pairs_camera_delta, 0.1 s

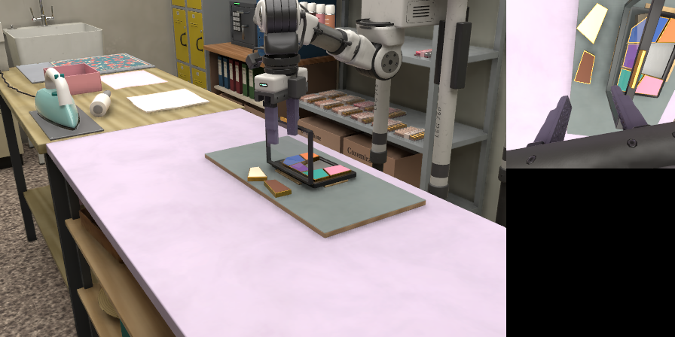R 58 -69 1075, 4 93 36, 62 -30 72, 55. Camera 468, -3 -93 -37

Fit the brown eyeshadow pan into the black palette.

position x=+18 y=-6 z=+10 rotation rx=+0.1 ry=+0.0 rz=-0.3
